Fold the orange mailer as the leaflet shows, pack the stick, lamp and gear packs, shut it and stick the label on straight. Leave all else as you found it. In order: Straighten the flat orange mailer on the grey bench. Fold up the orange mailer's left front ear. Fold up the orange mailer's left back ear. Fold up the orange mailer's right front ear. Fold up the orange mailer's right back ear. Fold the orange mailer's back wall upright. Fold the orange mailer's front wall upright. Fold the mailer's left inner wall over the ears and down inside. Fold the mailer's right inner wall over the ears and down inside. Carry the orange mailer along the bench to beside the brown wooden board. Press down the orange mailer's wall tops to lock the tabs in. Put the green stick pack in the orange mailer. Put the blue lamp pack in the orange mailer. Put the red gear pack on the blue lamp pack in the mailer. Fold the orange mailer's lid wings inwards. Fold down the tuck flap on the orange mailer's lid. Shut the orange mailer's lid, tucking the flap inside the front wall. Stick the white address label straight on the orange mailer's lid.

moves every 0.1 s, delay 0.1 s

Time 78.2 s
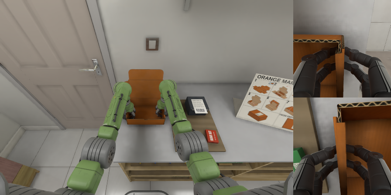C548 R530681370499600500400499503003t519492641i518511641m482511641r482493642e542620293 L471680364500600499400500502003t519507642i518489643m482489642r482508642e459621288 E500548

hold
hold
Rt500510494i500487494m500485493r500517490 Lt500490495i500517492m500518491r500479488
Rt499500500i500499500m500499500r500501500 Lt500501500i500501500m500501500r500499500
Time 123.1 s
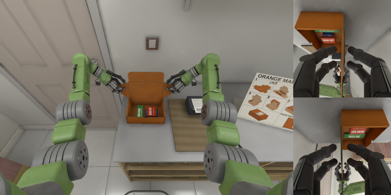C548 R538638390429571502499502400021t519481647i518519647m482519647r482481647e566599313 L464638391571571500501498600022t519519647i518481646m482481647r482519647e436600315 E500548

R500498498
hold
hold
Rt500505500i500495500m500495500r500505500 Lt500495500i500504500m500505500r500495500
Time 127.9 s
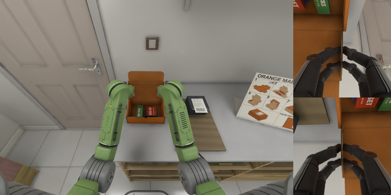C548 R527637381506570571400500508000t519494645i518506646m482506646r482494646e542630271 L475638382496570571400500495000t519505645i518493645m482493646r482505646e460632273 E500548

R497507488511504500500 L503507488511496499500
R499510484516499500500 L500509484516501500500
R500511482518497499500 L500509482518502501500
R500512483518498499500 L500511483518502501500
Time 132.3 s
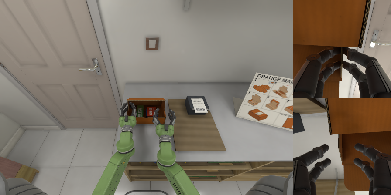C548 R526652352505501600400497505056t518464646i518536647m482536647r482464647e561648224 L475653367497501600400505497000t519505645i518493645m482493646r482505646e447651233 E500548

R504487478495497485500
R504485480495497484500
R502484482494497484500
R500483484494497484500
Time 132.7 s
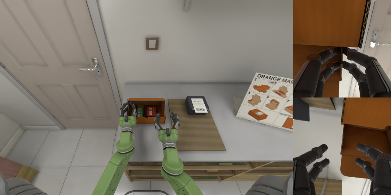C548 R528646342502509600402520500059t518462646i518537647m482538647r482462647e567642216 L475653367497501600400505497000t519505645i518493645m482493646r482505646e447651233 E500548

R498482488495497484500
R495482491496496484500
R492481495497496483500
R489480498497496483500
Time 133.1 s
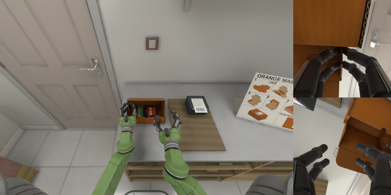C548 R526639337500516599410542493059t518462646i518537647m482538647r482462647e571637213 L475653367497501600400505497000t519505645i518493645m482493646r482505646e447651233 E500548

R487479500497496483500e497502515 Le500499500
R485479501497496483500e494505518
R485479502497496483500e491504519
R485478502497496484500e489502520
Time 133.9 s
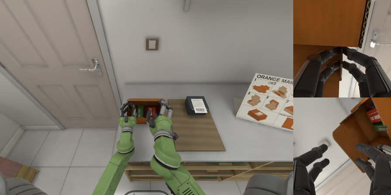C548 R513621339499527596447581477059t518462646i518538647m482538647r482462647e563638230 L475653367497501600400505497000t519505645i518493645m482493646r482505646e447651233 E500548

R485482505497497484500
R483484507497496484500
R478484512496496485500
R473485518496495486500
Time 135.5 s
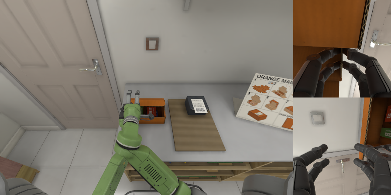C548 R487622350501519598500598481056t518462646i518534646m482534646r482462647e544639247 L475654367497501600400505497000t519505645i518493645m482493646r482505646e447651234 E500548

R500514496508500500500i500507501m500507501
R500506499i500507501m500507501
Rm500506501
Ri500505500m500506500
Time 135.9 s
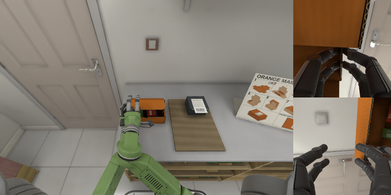C548 R487625349501513599500599487059t518462646i518537647m482537647r482462647e546640245 L475654367497501600400505497000t519505645i518493645m482493646r482505646e447651233 E500548

Ri500505500
hold
hold
Ri500503500 Lt500473482i500540470m500541469r500461471
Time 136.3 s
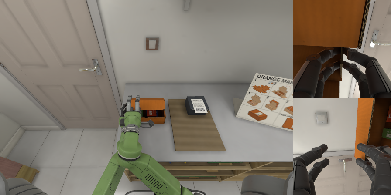C548 R487625349501513599500599487061t518462646i518539647m482539646r482462647e547640245 L475654367497501600400505497000t519505645i518493645m482493646r482505646e447651233 E500548

Lt500487493i500520489m500521489r500480489
Rm500503501 Lt500501500i500501500m500501500r500499500
Ri500502500 Li500499500m500499500r500501500
Lt500500499i500498500m500499500r500501500
Rm500502500 Lt500500499i500498499m500499499r500501499
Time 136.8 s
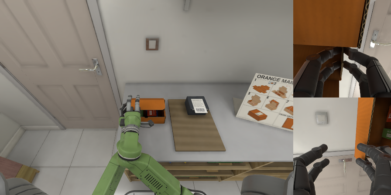C548 R487625349501513599500599487061t518462646i518539647m482539647r482462647e547640245 L475654367497501600400505497000t519508646i518492646m482491647r482507647e447651233 E500548

Ri500501500 Lt500502499i500497499m500497499r500502499
Lt500510500i500490501m500490500r500511500
Lt500513500i500489501m500489501r500514500
Ri500501500 Lr500510500
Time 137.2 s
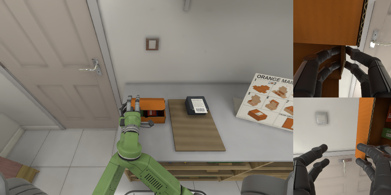C548 R487625349501513599500599487061t518462646i518539647m482539647r482462647e547640245 L475653367497501600400505497014t519516646i518485646m482485646r482514646e447651233 E500548

Lt500503500
Rm500501500
Ri500501500
Ri500501500
Ri500501500
Ri500499500 Lt500500501
Ri500499500m500501499
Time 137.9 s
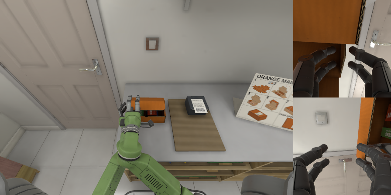C548 R487625349501513599500599487061t518462646i518539647m482539647r482462647e547640245 L475653367497501600400505497026t519521646i518479646m482479647r482521646e447651233 E500548

Rm500501499
Ri500501500m500501500
L500500500
hold
hold
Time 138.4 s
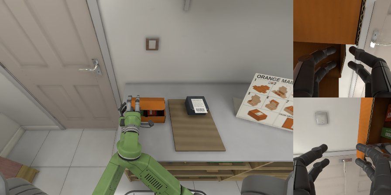C548 R487625349501513599500599487059t518462646i518537646m482538646r482462647e547640245 L475654367497501600400505497026t519521647i518479646m482479647r482521646e447651233 E500548

L498500489500504504500
Rm500502500 L495500478500508507500
R500500499 L491499474499510508500
Ri500502500 L489498476498509507500
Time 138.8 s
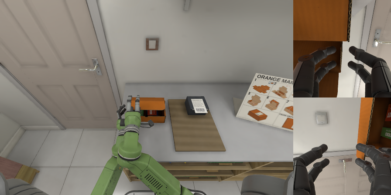C548 R487625349501513599500599487059t518462646i518537646m482538646r482462647e546640245 L473654361504501600400498504026t519521647i518479646m482479647r482521646e446649227 E500548

L487497486494504501500
Re500501500 L486497497490500496500e505475495
Ri500502501 L486496504488498494500
Rm500502501 L484496507486497492500
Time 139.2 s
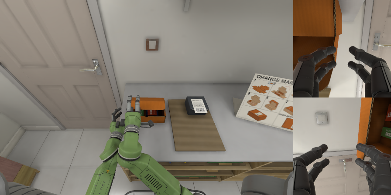C548 R487626349501512599500599488059t518462646i518538646m482538646r482462647e547641245 L467654357509515599400501509026t519521647i518479646m482479647r482521646e447638220 E500548

L484497509485497491500e508487511
L487496512485497492500e507500517
Ri500502500 L490497517484499492500e507503527
Re500500500 L492499524483502493500e506499537
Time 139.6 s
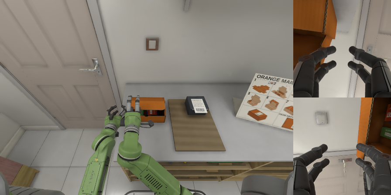C548 R487626349501512599500599488060t518462646i518538647m482539647r482462647e546641245 L461653361508533594401513504026t519521647i518479646m482479647r482521646e450634224 E500548

Rm500501500 L494500529483505493500
L497500532483505493500
Ri500502499 L498500534483505494500
L498501534483505494500
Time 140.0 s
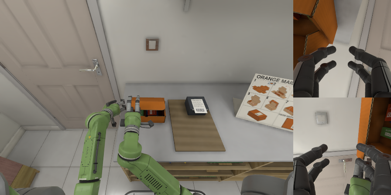C548 R487626349501513599500599487060t518462646i518538647m482538647r482462647e546642245 L459655374518554582403525505026t519521647i518479646m482479647r482521646e451634244 E500548

Rm500501499 L497501534483504494500
L498501534483504494500
L499502533483505494500
L503503531484505494500
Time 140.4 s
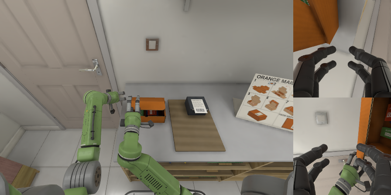C548 R487626349501513599500599487060t518462646i518538646m482538646r482462647e546642245 L459656389529571564406535504026t519521647i518479646m482479647r482521646e449626270 E500548

L506503527485506494500
Ri500502501 L509505522487510494500
Rm500501501 L512506518489513495500
L516507516490513495500
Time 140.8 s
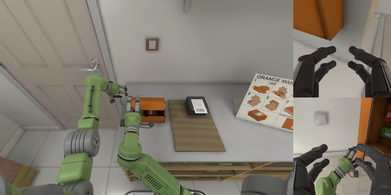C548 R487626349501513599500599487060t518462646i518538647m482538646r482462647e547642245 L463660400545580540411545509026t519521647i518479646m482479647r482521646e444611299 E500548

Re500500499 L518507514491512495500e497474544
Re500499500 L517506511492511495500e498476541
L516505509493510496500
L520506506495508497500
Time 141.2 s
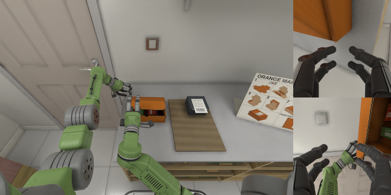C548 R487625349501513599500599487060t518462646i518538647m482538647r482462647e547640244 L470662405556580522417553517026t519521647i518479646m482479647r482521646e444602313 E500548

L527508502497504499500
L529510499499501500500
L525508498
Re499499500 L515505497e508514498
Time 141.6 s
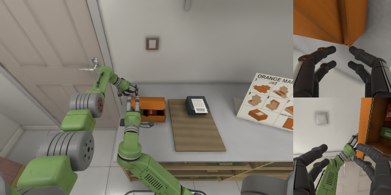C548 R487625349501513599500599487060t518462646i518538647m482538647r482462647e547640244 L481666406559580515419556519026t519521647i518479646m482479647r482521646e447595321 E500548

L505501498e503511498
Ri500502500e500499500 L501500498e501504500
Le500499502
Rm500500499
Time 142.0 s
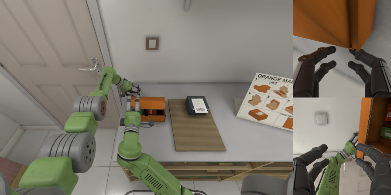C548 R487624349501512599500599488060t518462646i518538647m482538647r482462647e547640244 L483667406558580516419555519026t519521647i518479646m482479647r482521646e449598321 E500548

hold
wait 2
Rm500500501 L501498497
hold
L500499497
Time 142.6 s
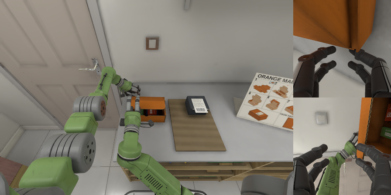C548 R487625349501512599500599488060t518462646i518538647m482538646r482462647e547639244 L483667405558580516419555519026t519521647i518479646m482479647r482521646e449599320 E500548

hold
hold
R501505503506501500500 L503501495
R502511506512502500500 L505502491
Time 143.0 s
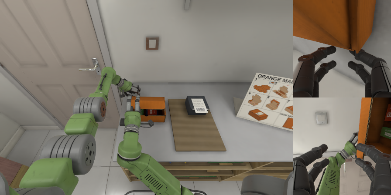C548 R487625349501512599500599487060t518462646i518538647m482538647r482462647e547639244 L483667405558580516419555519026t519521647i518479646m482479647r482521646e449599320 E500548

R502516504516501500500i500503500 L504502492
R501519503517500500500 L502502494i500499501
R500521507513500500500m500501499 Li500498501
R500520511
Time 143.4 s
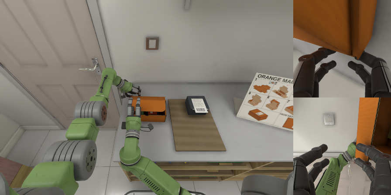C548 R488630351503492600500600508059t518462646i518537647m482537647r482462647e548644244 L484667404558580516419555519025t519521647i518481646m482479647r482521646e450602318 E500548

R501513513497500500500 L501502497500501500500
R501506512490500500500 Li500498501
R501502509486500501500i500503500 Li500498501
R501501508484500501500m500500501
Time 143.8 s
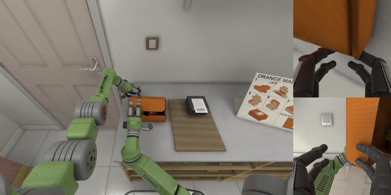C548 R488636356504495600501600505059t518462646i518537646m482538646r482462647e546644245 L484667403559579516419556519026t519521647i518480647m482479647r482521646e450602317 E500548

R501501508483500501500m500501501
R501502508483499501500i500505501
R500503508483499500500
R500504507483500500500 Li500498500
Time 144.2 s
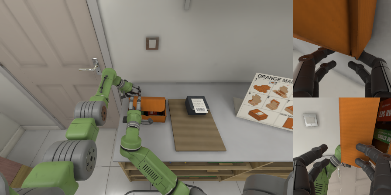C548 R488638360503523597499597477059t518462646i518537646m482537647r482462647e542639249 L484667403559579516419556519026t519521647i518479647m482479647r482521646e450602318 E500548

R501505507482500501500i500505501
R501506507482500501500
R501507507483500501500i500505501
R501507507483500500500
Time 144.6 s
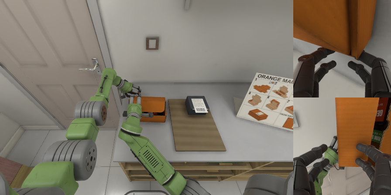C548 R488641362503545589499589455059t518462646i518538646m482538647r482462647e538635254 L484667403559579516419556519027t519521647i518479647m482479647r482521646e450602318 E500548

R501508507483500500500
R501510507483500501500
R501511506483500501500i500502500
R501512506483500500500i500498500
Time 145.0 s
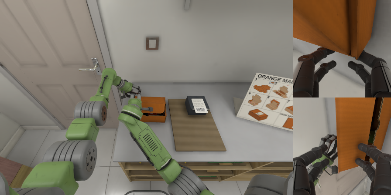C548 R488646365502569573498573431064t518462646i518542647m482538647r482462647e532628264 L484667403559579516419556519027t519521647i518478647m482479647r482521646e450602317 E500548

R502514505483500500500i500497500
R502516505483500501500i500497500m500499500 Li500499501
R502515504485500501500i500497499
R502514503488501500500i500497499 Li500500501
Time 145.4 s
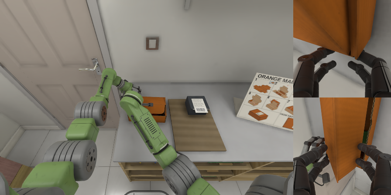C548 R488652366501585553498553415062t518462646i518540647m482538646r482462647e529622273 L484667403559580516419556519027t519521647i518478647m482479647r482521646e450602317 E500548

R502509501493501500500i500497499 Li500501500
R502504500
Ri500496500
Ri500495500
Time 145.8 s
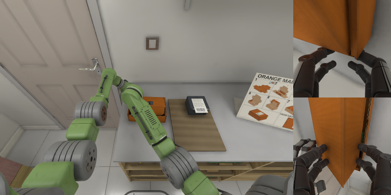C548 R488655367501589546497546411063t518462646i518540646m482539647r482461647e528621276 L484667403559579516419556519027t519521647i518479647m482479647r482521646e450602317 E500548

R502503501498500499500r500501500
R502503502494501499500i500494500m500498500
R503504503489503500500
R504505502485502500500m500497500 Li500500499
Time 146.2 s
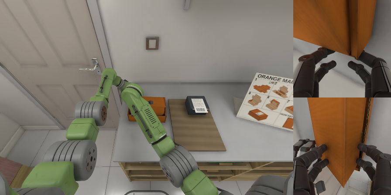C548 R488655367501590543497543410062t518462646i518540647m482540647r482462646e527620278 L484667404559579516419556519026t519521647i518479647m482479647r482521646e450602318 E500548

R505506500484501500500i500493500
R504508495487501500500t500499501m500496500
R504510490490501500500i500493499
R503511487493501500500m500498500
